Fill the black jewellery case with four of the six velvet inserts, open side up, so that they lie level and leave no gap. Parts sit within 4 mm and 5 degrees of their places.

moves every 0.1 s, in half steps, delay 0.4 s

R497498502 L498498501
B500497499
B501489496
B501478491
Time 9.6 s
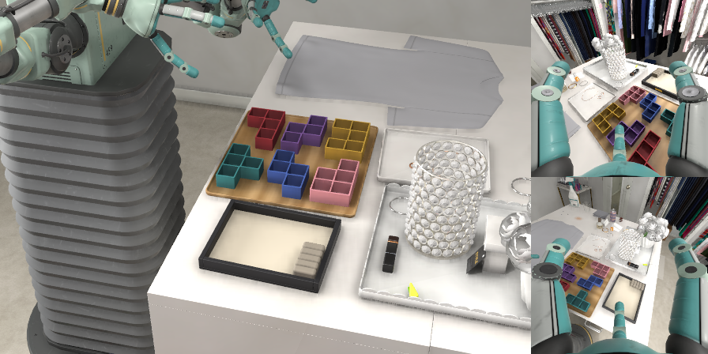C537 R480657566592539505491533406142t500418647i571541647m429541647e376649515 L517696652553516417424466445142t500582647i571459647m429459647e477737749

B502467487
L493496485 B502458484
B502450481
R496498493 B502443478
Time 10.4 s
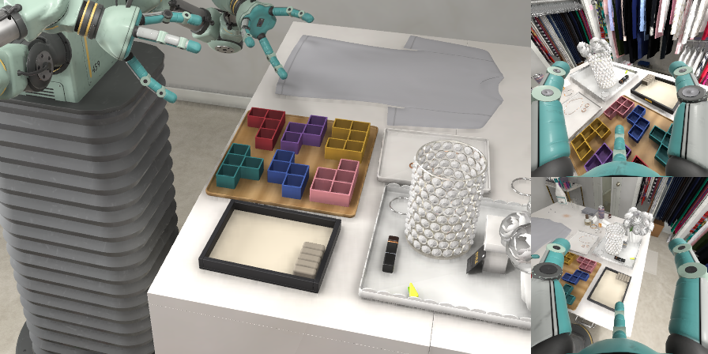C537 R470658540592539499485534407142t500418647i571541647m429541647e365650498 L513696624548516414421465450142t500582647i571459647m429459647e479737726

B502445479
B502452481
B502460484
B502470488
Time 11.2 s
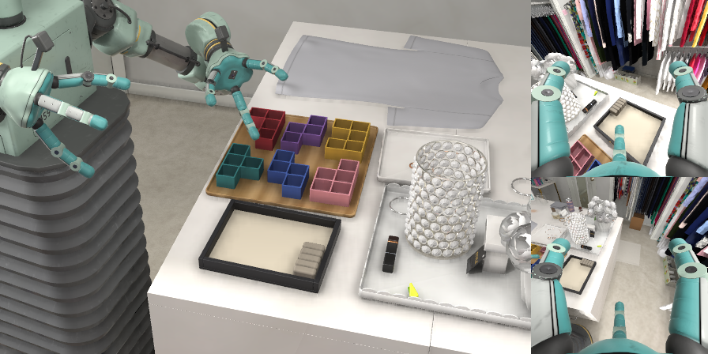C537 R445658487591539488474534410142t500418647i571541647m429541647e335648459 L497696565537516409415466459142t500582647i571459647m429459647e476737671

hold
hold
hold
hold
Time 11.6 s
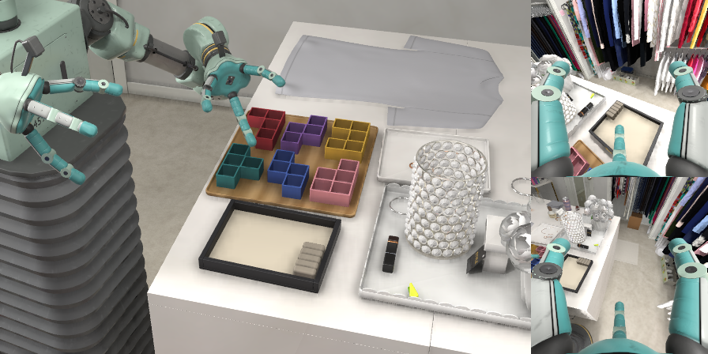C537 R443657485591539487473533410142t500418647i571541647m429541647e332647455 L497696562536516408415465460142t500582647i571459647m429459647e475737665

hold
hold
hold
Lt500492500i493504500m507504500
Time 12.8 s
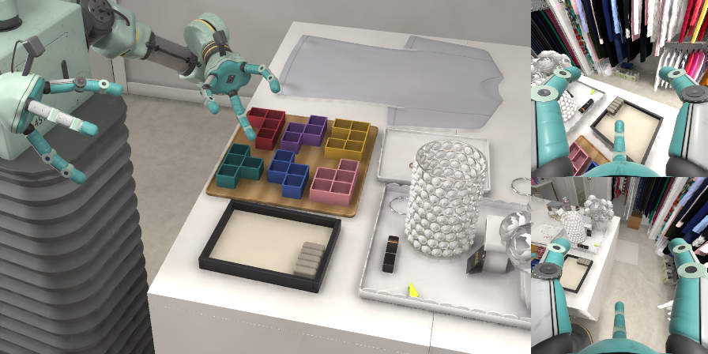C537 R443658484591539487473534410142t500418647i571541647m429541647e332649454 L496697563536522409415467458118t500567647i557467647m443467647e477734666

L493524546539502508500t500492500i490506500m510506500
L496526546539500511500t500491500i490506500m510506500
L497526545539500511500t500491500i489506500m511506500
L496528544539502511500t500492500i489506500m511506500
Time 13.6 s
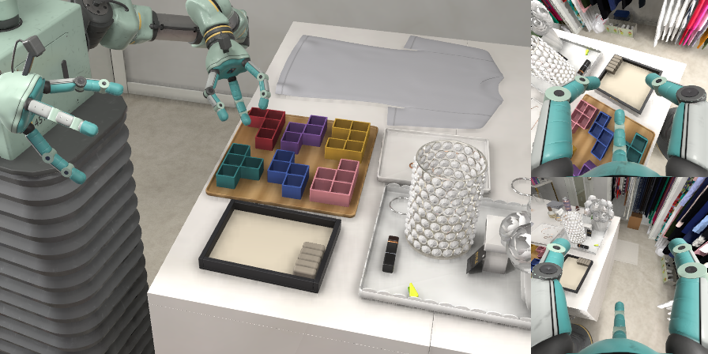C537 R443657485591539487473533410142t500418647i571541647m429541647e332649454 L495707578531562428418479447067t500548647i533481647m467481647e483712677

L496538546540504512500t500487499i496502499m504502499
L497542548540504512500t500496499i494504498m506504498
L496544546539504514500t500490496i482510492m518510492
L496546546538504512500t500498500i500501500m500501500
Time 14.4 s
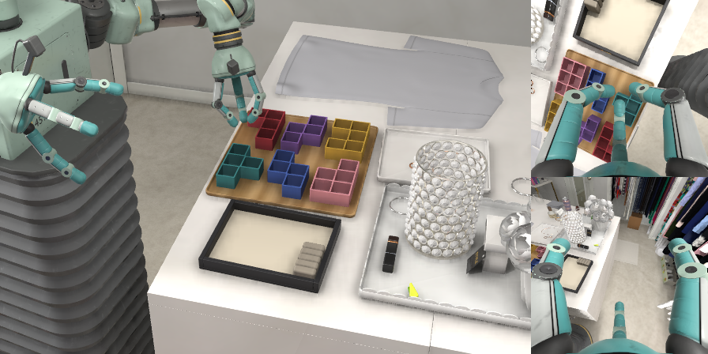C537 R443657485591539487473533410142t500418647i571541647m429541647e332649454 L494721594518591463417493444015t500522644i511494643m489494643e486698679

L496556538526504512500i505497502m495497502
L496558535522504510500t500501501
L497560532519504510500
L495560531515506508500e491526505
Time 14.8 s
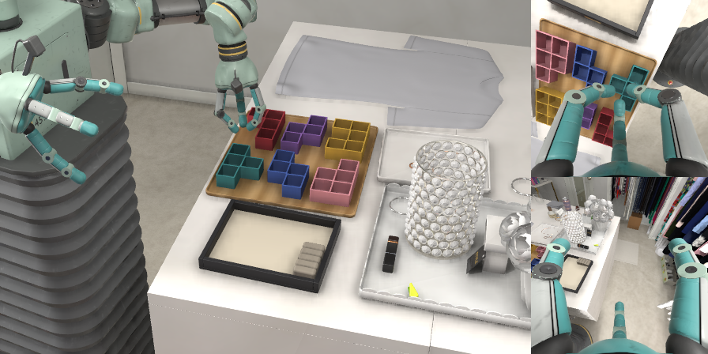C537 R443657485591539487473533410142t500418647i571541647m429541647e332649454 L493731602510598482416499445018t500520645i513492644m487492644e486696680

L497558527512506508500e491526505
L497550521
L498540515505502503500
L498524510
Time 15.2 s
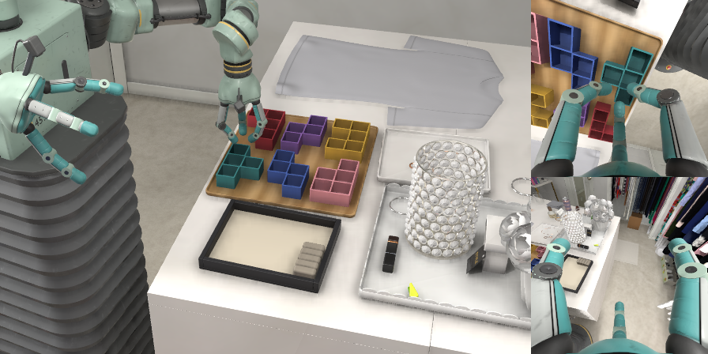C537 R443657485591539487473533410142t500418647i571541647m429541647e332649454 L493742609503600495415500447027t500521647i518489646m482489646e486697680

L498512507
hold
hold
L499498501
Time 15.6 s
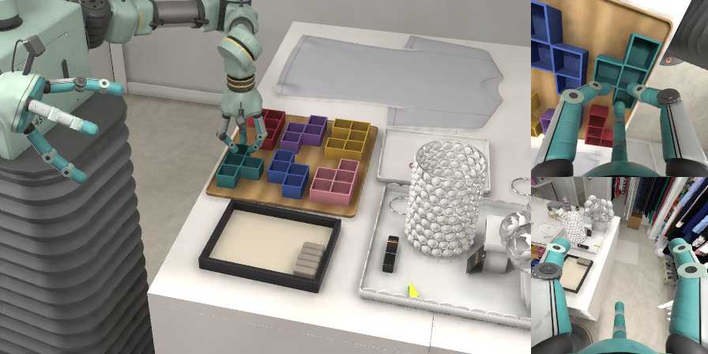C537 R443657485591539487473533410142t500418647i571541647m429541647e332649454 L492750612500600499414500450027t500521647i518489646m482489646e484701682

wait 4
L496496501
hold
hold
hold
L500500500
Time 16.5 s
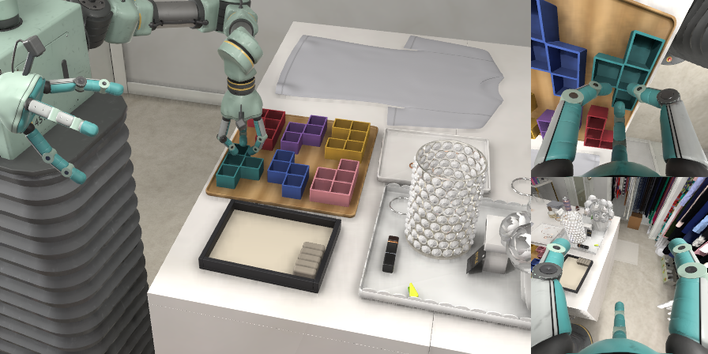C537 R443657485591539487473533410142t500418647i571541647m429541647e332649454 L493752613500600500414500450027t500521647i518489646m482489646e484701682

L499504499
L499514499500502500500
L499522499
L499528499
L497530500t500496500i497502500m503502500
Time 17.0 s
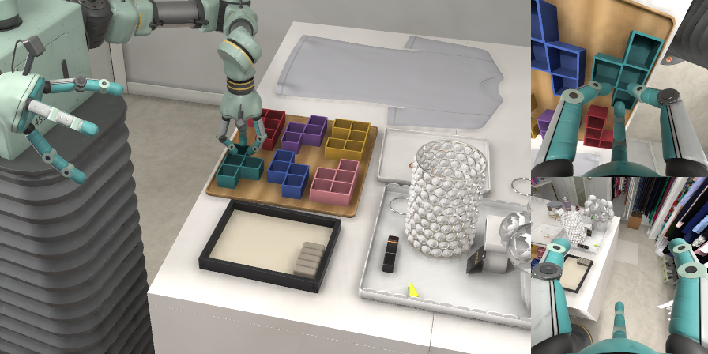C537 R443657485591539487473533410142t500418647i571541647m429541647e332649454 L492751613500600500414500450027t500521647i518489646m482489646e484701682

L497526500t500495500i496502500m504502500
L499518501t500495500i496502500m504502500
L500508503t500495500i496502500m504502500
L503502503t500495500i496502500m504502500
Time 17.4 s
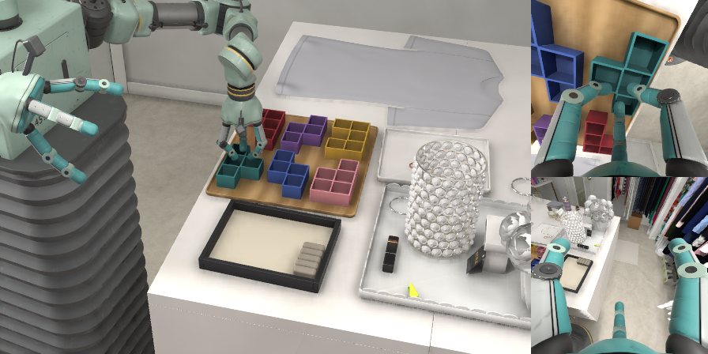C537 R443657485591539487473533410142t500418647i571541647m429541647e332649454 L492756612500600500413500450027t500521647i518489646m482489646e483703682

Lt500495500i496502500m504502500
L503498503t500495500i495503500m505502500
L501498504t500495500i495502500m501500500
Lt500495500i499500499
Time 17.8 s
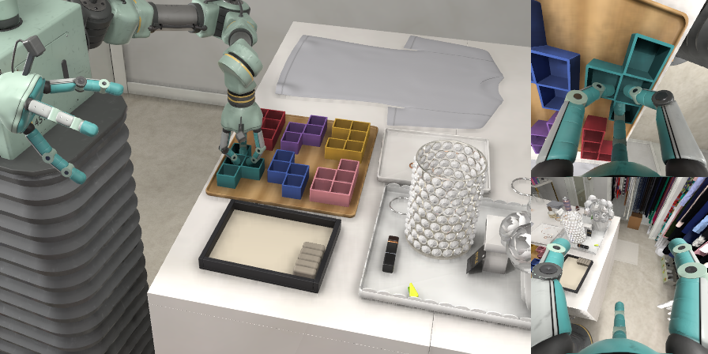C537 R443657485591539487473533410142t500418647i571541647m429541647e332649454 L492759612500600500413500450016t500514647i514492647m486492647e483705682

Li496500499m503500499
Lt500498498i492503496m508503496
Lt500494495i486506493m514506493
Lt500491494i482509490m518509490
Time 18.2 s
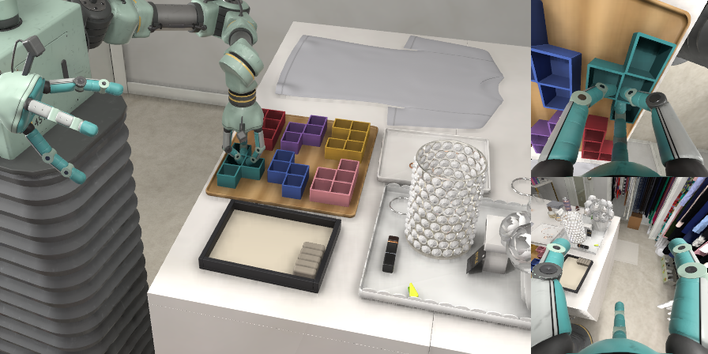C537 R443657485591539487473533410142t500418647i571541647m429541647e332649454 L493759613500600500413500450009t500508647i513494648m486494648e483705682

hold
L499496501m517507491
L499490501m517506491
L499482501i483507490
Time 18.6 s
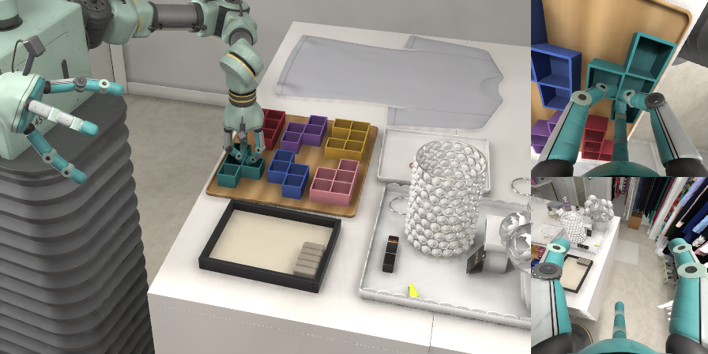C537 R443657485591539487473533410142t500418647i571541647m429541647e332649454 L493759613500600500413500450006t500505645i512495647m487495647e482705682

L499462501
L500446500
L499434496500496500500
L500432484500492500500
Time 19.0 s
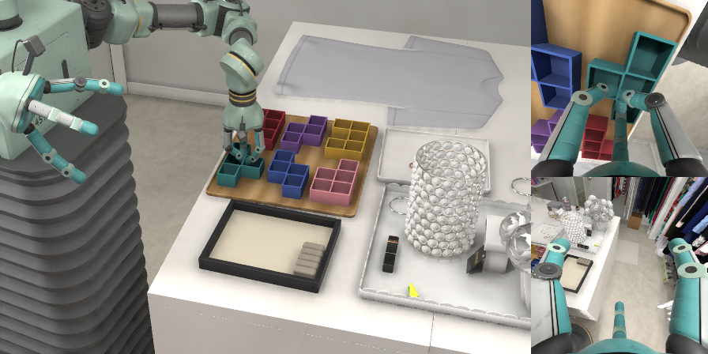C537 R443657485591539487473533410142t500418647i571541647m429541647e332649454 L493758613500600500413500450004t500505645i511496647m488496646e482705682

L502444460500478500500
L504462432500462500500
L506480401500444500500
L509490380497432500500
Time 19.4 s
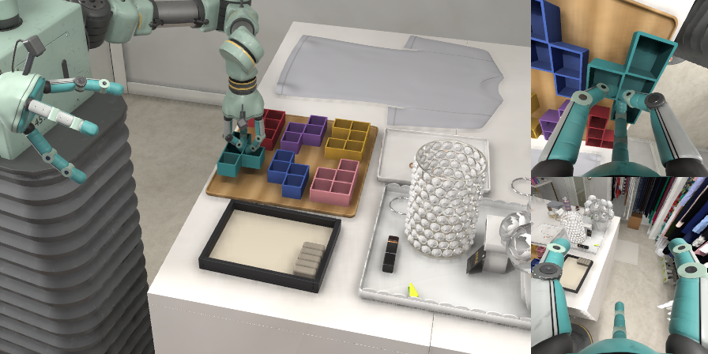C537 R443657485591539487473533410142t500418647i571541647m429541647e332649454 L493751613500600500413500450004t500505645i511496647m488496646e484701682

L511494367497424500500e548502367
L511496362499422499500e542490367
L511496362499422499500e534482366
L510496363497422497500e522488365
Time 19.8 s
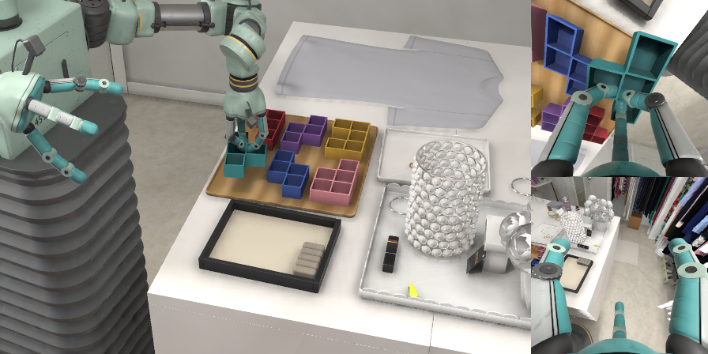C537 R443657485591539487473533410142t500418647i571541647m429541647e332649454 L494744603500600500425500434004t500505645i511496647m488496646e490699671

L510496363496420498500e512488366
L511498365496420498500e505484367
L511498365496420498500e495490368
L511502367496424498500t500493497i482507490m517505491e488490372
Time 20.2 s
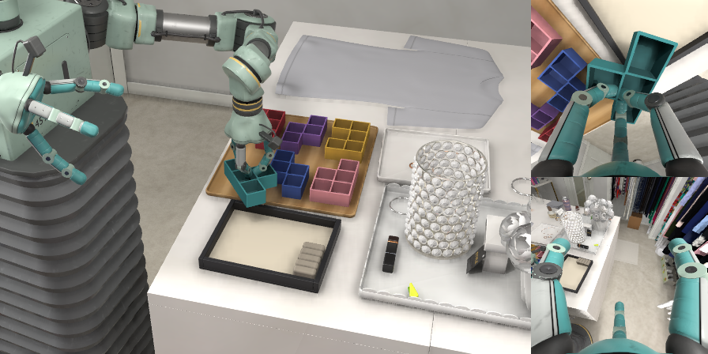C537 R443658484591539487473534410142t500418647i571541647m429541647e332649455 L497744576500600500467500406004t500505645i511496647m488496646e498699648

L510504382496432498500e482494383
L507510403497442500500e480492402
L504512435497460500500e484494434
L502512463497476500500e490496461
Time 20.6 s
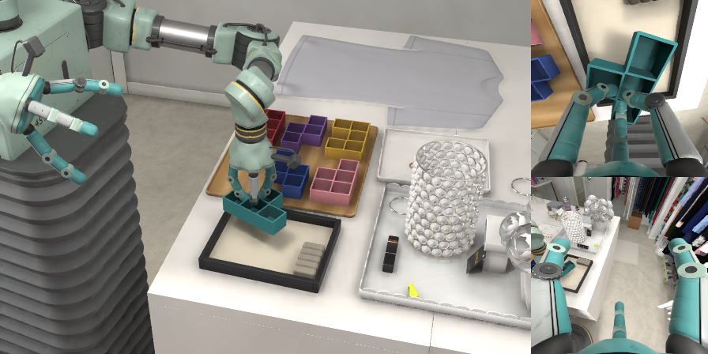C537 R443658484591539487473534410142t500418647i571541647m429541647e332649454 L499744552502600499514499401004t500505645i511496647m488496646e500696625

L502508487
L500504497
L500502503
L500500503499500499500
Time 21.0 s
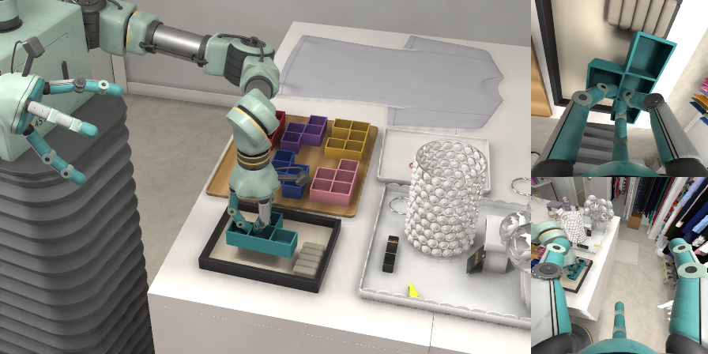C537 R443658484591539487473534410142t500418647i571541647m429541647e332649455 L501746535502600499545498411004t500505645i511496647m488496646e497695607

hold
hold
hold
hold
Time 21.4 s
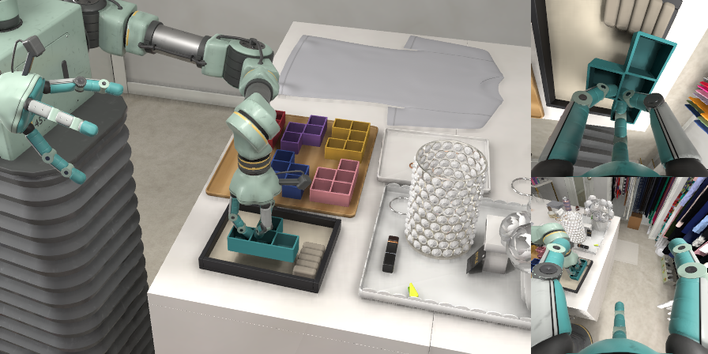C537 R443657485591539487473533410142t500418647i571541647m429541647e332648455 L501747534502600498547497412004t500505645i511496647m488496646e496695606

hold
L498496504
hold
L498496504
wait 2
L496498504503500500500t500494496i481508489m518505491
L494500505504502502500
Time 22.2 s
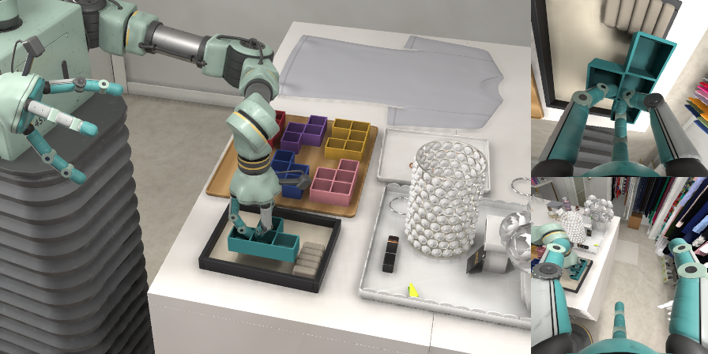C537 R443658484591539487473534410142t500418647i571541647m429541647e332648455 L501747534503600497547497412004t500505645i511496647m488496646e496695606

L493502507505502503500
L494502505
L496508504503500500500
L497514503
L498522504
L500524503
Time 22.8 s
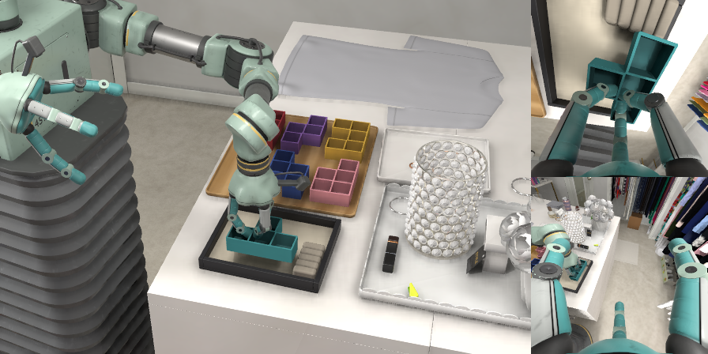C537 R443658484591539487473534410142t500418647i571541647m429541647e332648455 L500748535501600500547499411004t500505645i511496647m488496646e496695605

L500526503
L499526501
L497524500
L499520499
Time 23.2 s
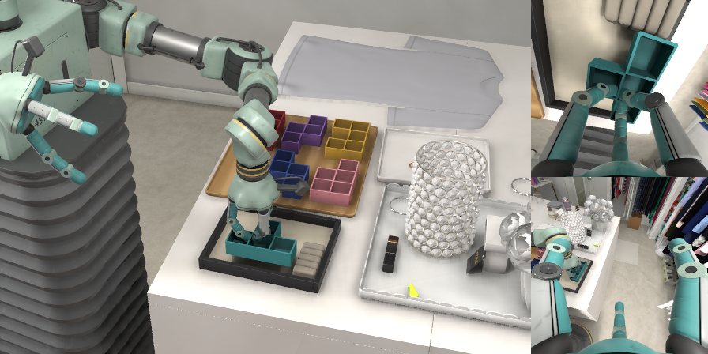C537 R443658484591539487473534410142t500418647i571541647m429541647e332648455 L500751535501600501547500412004t500505645i511496647m488496646e496696605

L500514497
L500512497
L499508499
L499504501
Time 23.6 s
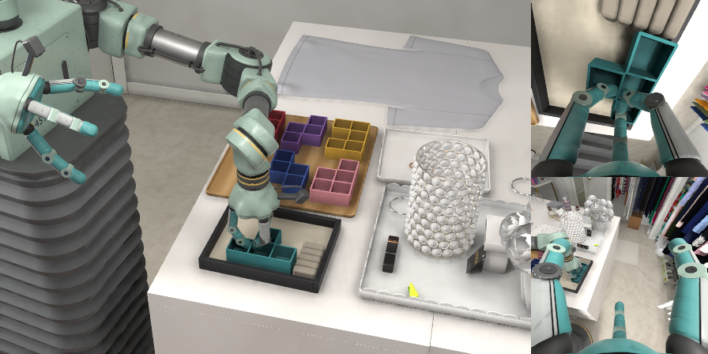C537 R443658484591539487473534410142t500418647i571541647m429541647e332648455 L500755535501600501547500412004t500505645i511496647m488496646e495699605

hold
L500498503
Lt501495497i481507488m518505490
hold
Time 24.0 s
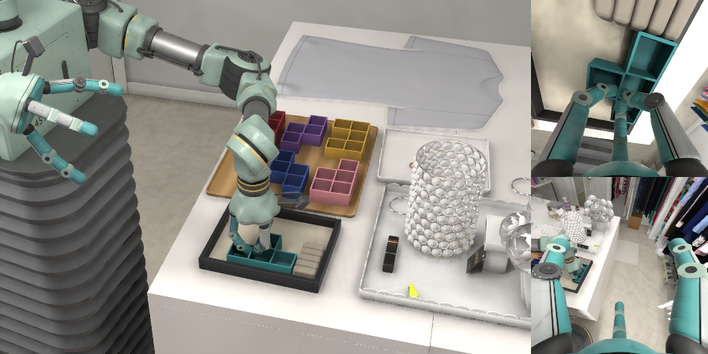C537 R443658484591539487473534410142t500418647i571541647m429541647e332648455 L500758534501600501547500412004t500505645i511496647m488496646e494701604

hold
Lt500497499i490504495m509503496
Lt500499500i500500501m500500501
L499496501t500501500i501499500m499499500
Lt500503500i502499500m498498500
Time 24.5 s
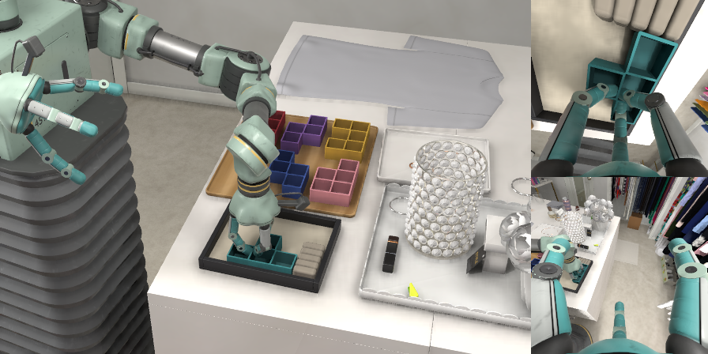C537 R443658484591539487473534410142t500418647i571541647m429541647e332648455 L501758534501600501547500412004t500505645i511496647m488496646e494701604

Lt500504499i503498499m497498499
Lt500510500i506495499m494495499
Lt500512501i508493499m492493500
Li505495500m495495500
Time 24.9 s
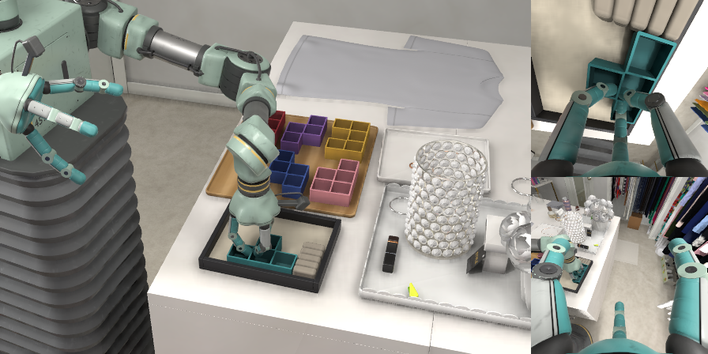C537 R443658484591539487473534410142t500418647i571541647m429541647e332648455 L501758534501600501547500412007t500506646i513495648m487495647e494701604

Lt500505501i501498500m500498500
Lm502500500
L500494503t500501500
L500488503t500501500i499500500
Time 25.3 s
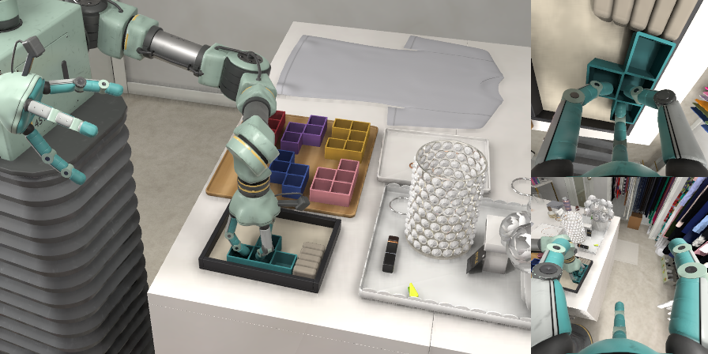C537 R443658484591539487473534410142t500418647i571541647m429541647e332648455 L500758533501600501547500412025t500518646i519490646m480490646e494701604

L500474500
L499458501
L498444504499500499500
L501436513493500495500
L505442530488500489500
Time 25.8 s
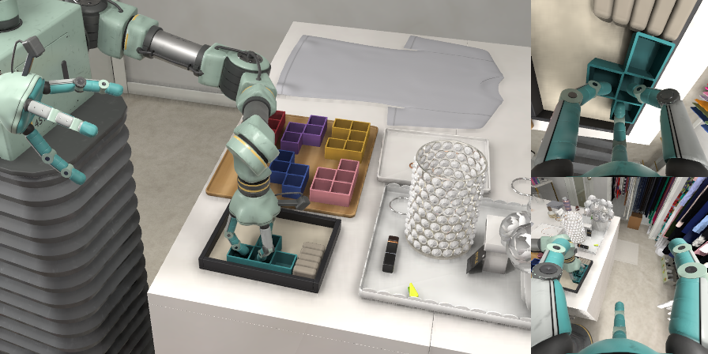C537 R443658484591539487473534410142t500418647i571541647m429541647e332648455 L501757533502600501547500412028t500521646i519489646m481489646e494701603

L512456556480500480500
L522474588476498473500
L527488615472498466500
L529496632475498463500
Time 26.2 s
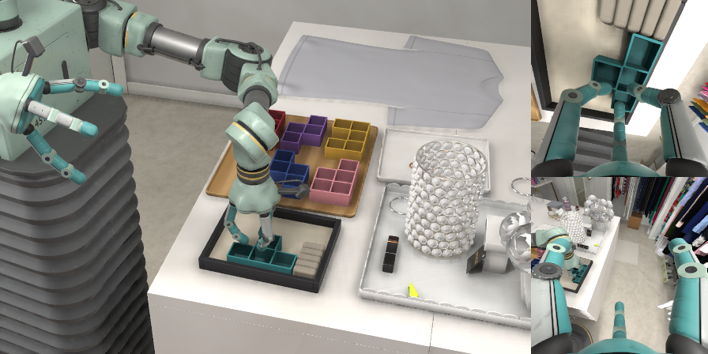C537 R443658484591539487473534410142t500418647i571541647m429541647e332648455 L501751533502600500547499412028t500521646i519489646m481489646e496695604

L530498636478498463500
L530498636488498468500
L533498637495498473500
L534498635503496479500
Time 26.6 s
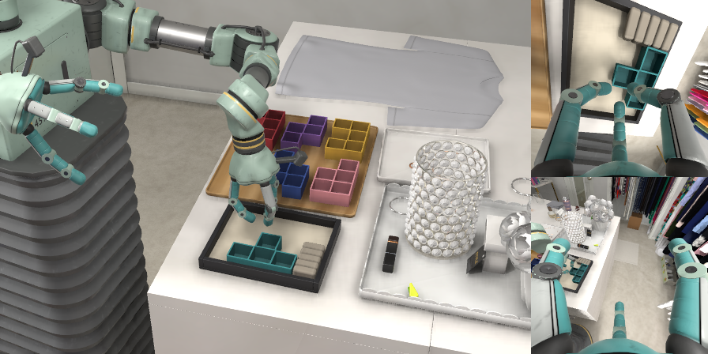C537 R443658484591539487473534410142t500418647i571541647m429541647e332648455 L504744543514598489546483413028t500521646i519489646m481489646e499695623

L534500635509496486500
L536498634513494494500
L537498635517496501500
L539496634518496508500
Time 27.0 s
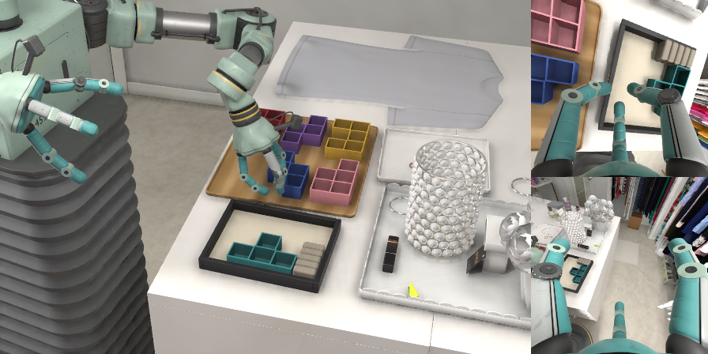C537 R443657485591539487473534410142t500418647i571541647m429541647e332649454 L510744569537590478541463416028t500521646i519489646m481489646e498697651

L539496634519496515500
L539496634517496522500
L539496634517496528500
L540498633514496531500
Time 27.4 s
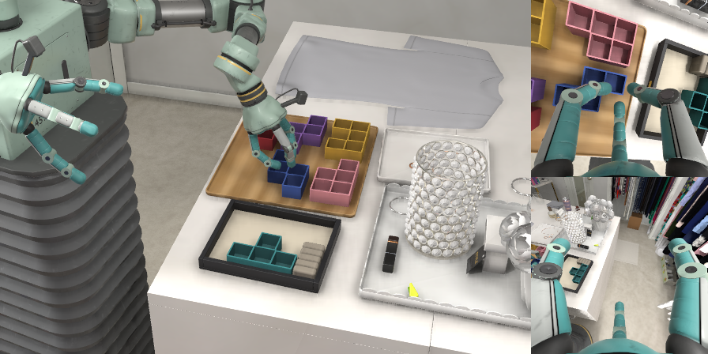C537 R443657485591539487473534410142t500418647i571541647m429541647e332649454 L517744592542589485541466415028t500521646i519489646m481489646e491694671

L540500633511498533500
L538508624508498536500
L533518610503498537500
L525526582501498531500
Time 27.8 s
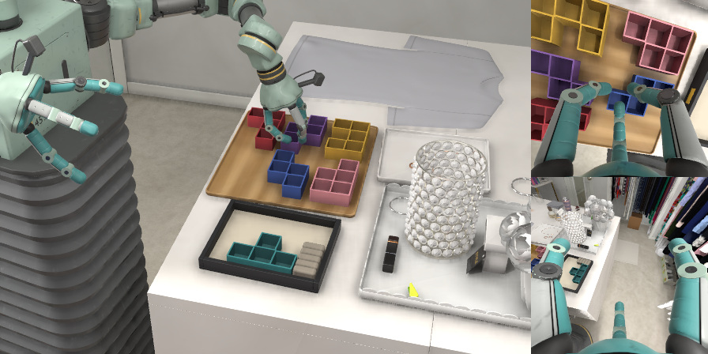C537 R443657485591539487473533410142t500418647i571541647m429541647e332649454 L524744616532595495546480413028t500521646i519489646m481489646e483690686

L515532553500500524500
L505528527
L501518510500500506500
L497508503
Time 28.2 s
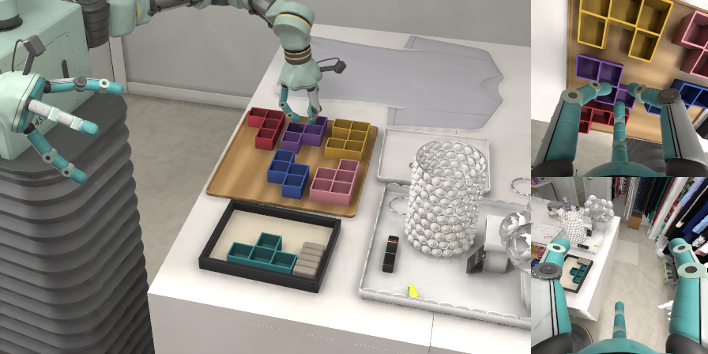C537 R443657485591539487473533410142t500418647i571541647m429541647e332649454 L530746637511599500550495413028t500521646i519489646m481489646e479687692

hold
L497500500
hold
hold
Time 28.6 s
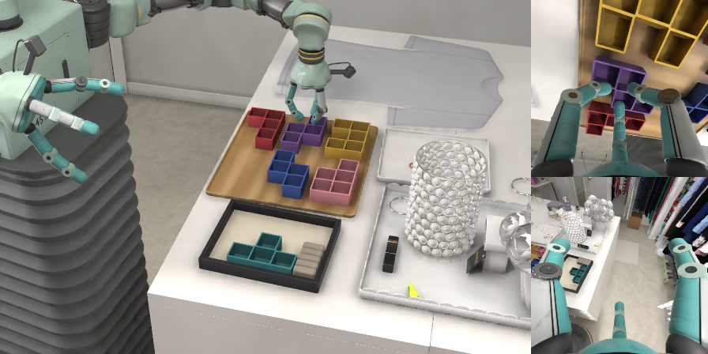C537 R444657485591539487473533410142t500418647i571541647m429541647e332649454 L532751645500600500550500413028t500521646i519489646m481489646e479688691

hold
hold
L497496497
hold
hold
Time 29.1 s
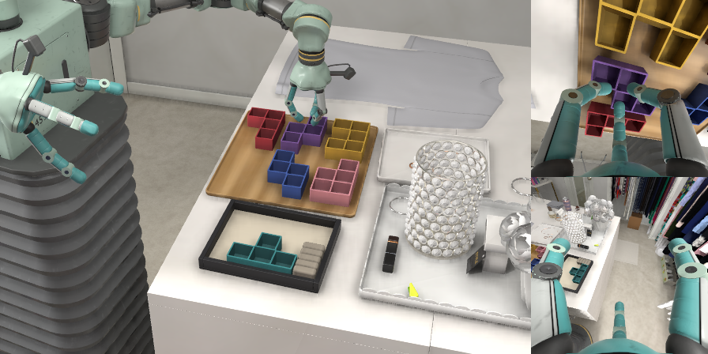C537 R443657485591539487473533410142t500418647i571541647m429541647e332649454 L532751645500600500550500414028t500521646i519489646m481489646e479688691

hold
L497500500
L497504500
L497514500
L497522500
